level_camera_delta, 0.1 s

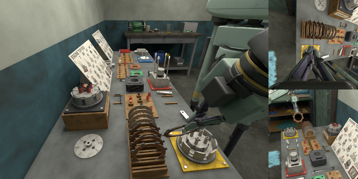R 138 207 210, -16 91 38, -17 -40 90, 3. Base. Camera 431, 0 51 86, 100 -1 0

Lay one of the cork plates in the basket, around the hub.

R536519506532493508498 B500500500
